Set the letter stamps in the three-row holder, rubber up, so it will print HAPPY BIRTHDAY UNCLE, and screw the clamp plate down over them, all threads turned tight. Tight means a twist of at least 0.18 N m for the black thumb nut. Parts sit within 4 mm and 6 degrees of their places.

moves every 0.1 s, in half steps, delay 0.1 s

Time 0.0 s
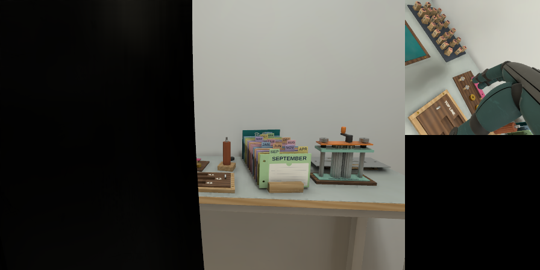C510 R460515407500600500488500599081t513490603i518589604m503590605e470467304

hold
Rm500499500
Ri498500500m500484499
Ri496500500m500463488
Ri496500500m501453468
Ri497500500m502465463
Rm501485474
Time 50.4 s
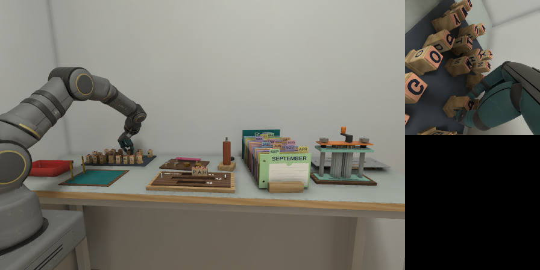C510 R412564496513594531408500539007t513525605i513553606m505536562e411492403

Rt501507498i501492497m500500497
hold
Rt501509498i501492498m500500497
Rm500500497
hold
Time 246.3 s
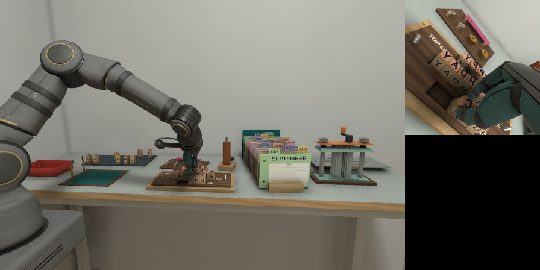C510 R489563414500600502513498599006t513527605i513553605m506537554e419481387

R500500500
hold
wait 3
R498502502t502508498
hold
hold
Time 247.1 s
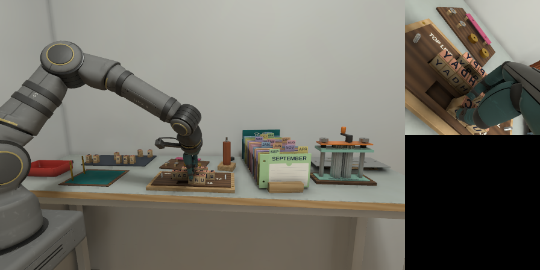C510 R489563415500600501513499599006t513527605i513553605m506537554e419482387

hold
Rt501506498i501494498
R500500500t500502499i500498499
Rt500499500i500501500
Rt500499500i500501500
Rt500498500i500502500
Rt500497500i500502500
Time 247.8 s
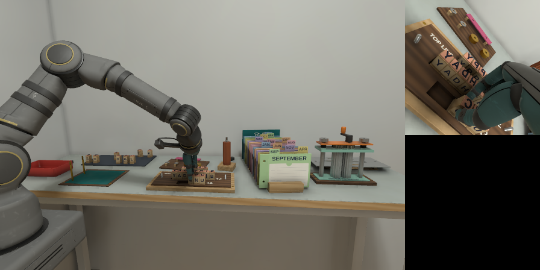C510 R489563415500600501513499599008t513525605i513555605m506537554e419481387

Ri500503500
Rt500497500i500501500m500500503
Rt500499500m500500505
Rm500500505
Rm500500505
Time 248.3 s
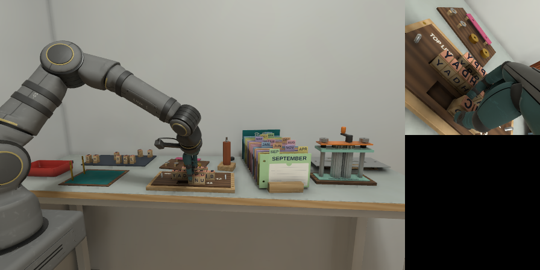C510 R489563415500600501513499599012t513522605i513557605m506537557e419481387

R500498500m500499503
R498492502m500500503
R494470506
R485450515
R459450539
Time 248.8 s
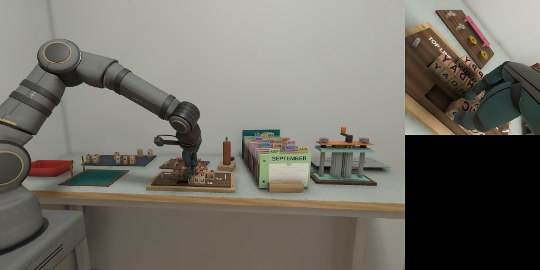C510 R489560415500600501513499599012t513522605i513557605m506537562e418481387

R433464563
R414482580500498502500
R408492586e443478484
R406500588
R405500590500498500500
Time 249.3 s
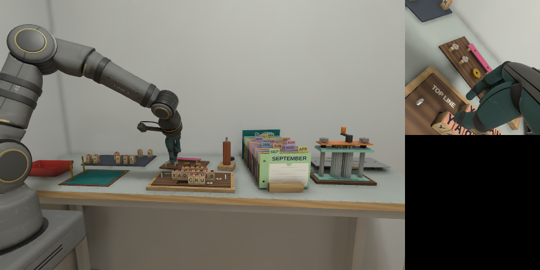C510 R472554431500600501512499599012t513522605i513557605m506537562e406474382

R406500588
R408498588500498500500
R406500588498498500500
R408500588
R406500588500498500500
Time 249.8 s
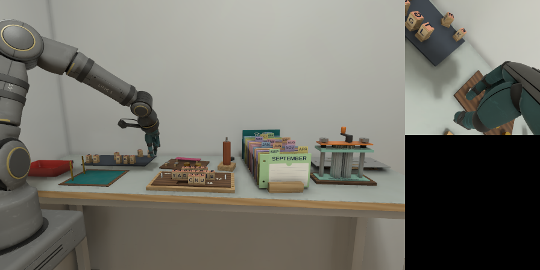C510 R450554451500600500511500599012t513522605i513557605m506537562e397472379

R406500588e462512525
R408500588
R410500584500498500500
R423504573
R440510556
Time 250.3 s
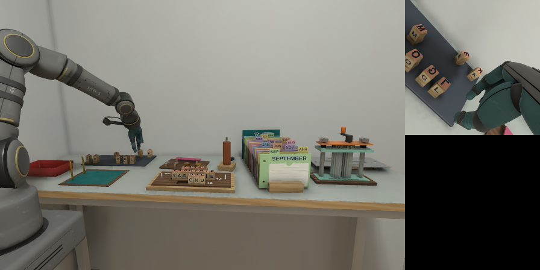C510 R428554471500600500510500600012t513522605i513557605m506537562e389475385

R464510534
hold
hold
hold
hold
hold
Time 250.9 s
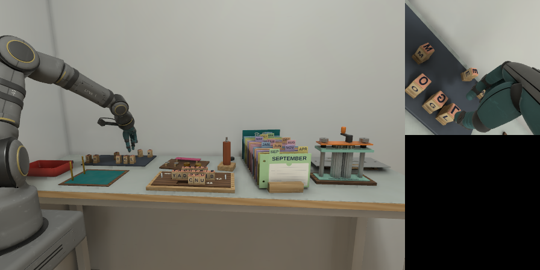C510 R422556476500600500510500600012t513522605i513557605m506537562e385477389

R504498500
hold
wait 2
R502518498t500499500i500501500
R500538498
R500546500
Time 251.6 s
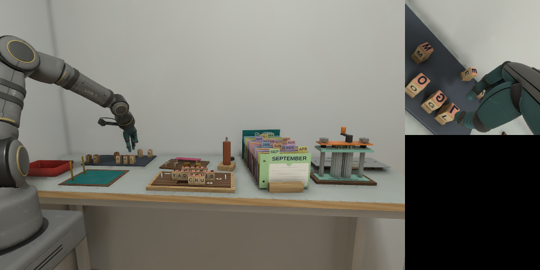C510 R422556476500600500509500600012t513522605i513557605m506537562e385477389

R500540500t500499500
R502524500
hold
R500502500
hold
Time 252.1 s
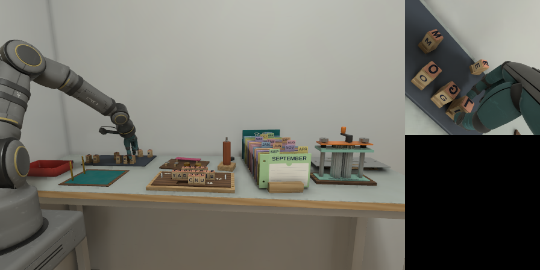C510 R422564476500600500510500600014t513521605i513558605m506537562e387479392

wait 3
Rt500506500i500495500
hold
Rt500506500i500495500
Rt500506500i500495500
Rt500504499i500496499
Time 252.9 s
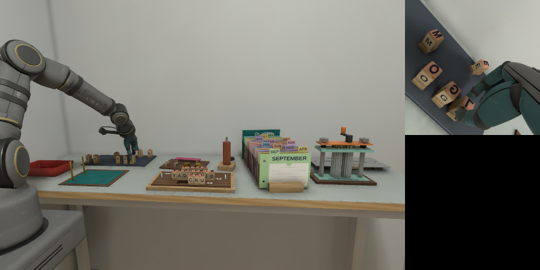C510 R422564476500600500510500600007t513525605i513554606m506537562e387479392

Rt501507497i501493497m500500498
Rt500507497i501492497m500500497
Rt500509498i501491498
Rt500509498m500500497
hold
hold
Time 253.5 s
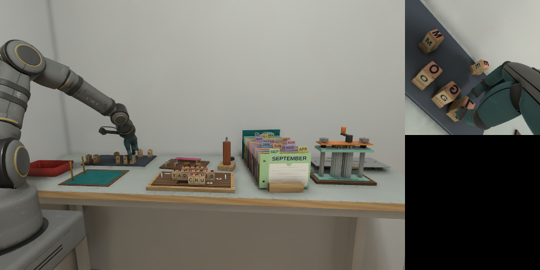C510 R422564476500600500510500600006t512527605i513553606m506537559e387479392

R502478500m500500497
R502456500500504500500
R506440498500516500500e475490480
R512442499500534500500m500500498
R516458499498552500500
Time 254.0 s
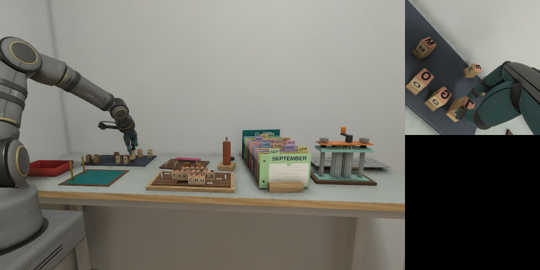C510 R423557476500600500513500599006t512527605i513553606m506537555e385477389

R518478499500566500500
R516490499500572500500
R516496499502574500500
R514500499500576500500e413580540
R514504499500576500500e425592545
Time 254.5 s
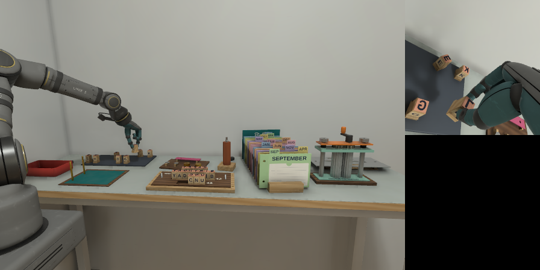C510 R426552476500600499559501581006t512527605i513553606m506537554e369484392

R512506501500576500500
R512510499500576498500
R510512499500576498500
R508514499500576500500
R506516500500574500500
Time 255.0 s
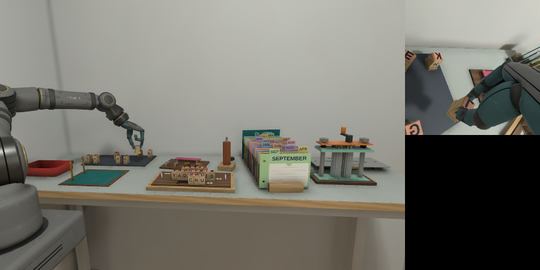C510 R429553475500600499595500533006t512527605i513553606m506537554e357504402

R506518500500574500500
R506520500500574500500
R506522498500570500500
R504530498500552500500
R502534498502530500500
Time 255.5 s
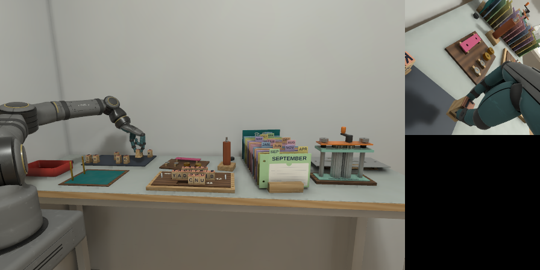C510 R430557475500600499597500474006t512527605i513553606m506537554e365516412

R500526500
hold
R500502500500500502500
hold
hold
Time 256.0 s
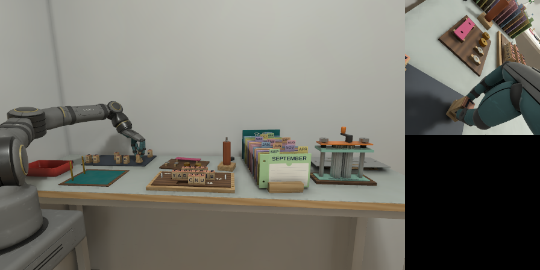C510 R430562475500600500592500461006t512527605i513553606m506537554e367519414

R502502500500500498500
R502504500
R502508500498502496500
hold
R502504500500502498500e498516502
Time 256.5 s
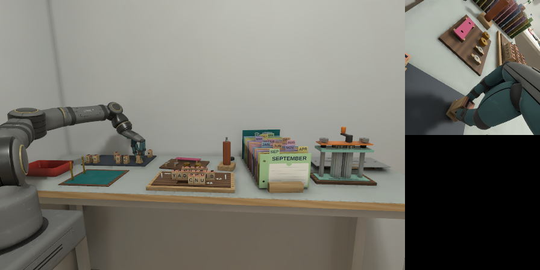C510 R430563475502600499592498461006t512527605i513553606m506537554e367520414

Re498512502
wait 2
Rt501507498i501493498
Rt500502499i500498499
Rt500499500i500501500
Rt500499500i500501500
Rt500498500i500502500
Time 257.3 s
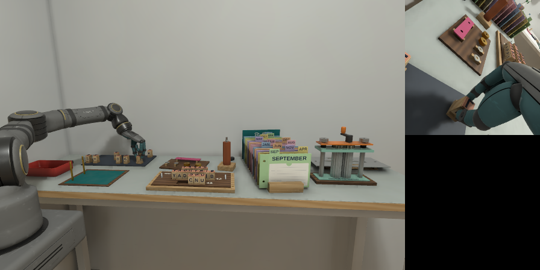C510 R430564475502600500592498460008t512525605i513554606m506537554e367522414

Rt500498500i500502500
Rt500495500i500505500m500500501
Rt500496500i500503500m500500502
Rm500500505
Rt501500500m499500505
Rm499500505
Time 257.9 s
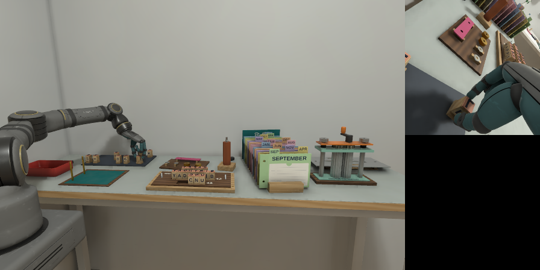C510 R430564475502600500592498460015t512520605i513558606m506537558e367522414

Rm500500502
Rm500500502
hold
R500494500
R500478500500496500500m500500501
R502462498500488500500
R502464498500466500500
